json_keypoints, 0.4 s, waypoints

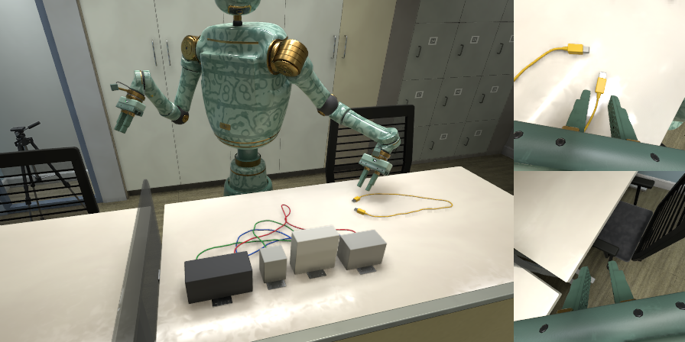R 457 -261 274, 64 0 -77, 0 -100 1, 27. L -56 549 56, 54 -14 -83, -25 -97 0, 27. Base. Camera 1019 817 685, -70 -53 -48, -60 80 0
{"right": {"points": [380.2, -260.8, 366.0, 456.9, -237.5, 273.6, 457.1, -285.0, 274.0]}, "left": {"points": [-120.6, 565.3, 155.3, -61.5, 526.0, 55.7, -49.7, 572.0, 55.9]}, "base": [0.0, 0.0, 0.000]}

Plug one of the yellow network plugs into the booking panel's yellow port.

{"right": {"points": [380.6, -260.7, 365.8, 457.3, -237.5, 273.4, 457.5, -284.9, 273.7]}, "left": {"points": [-95.3, 555.0, 115.5, -35.6, 516.3, 16.0, -23.8, 562.2, 16.5]}, "base": [-0.1, -0.1, 0.000]}
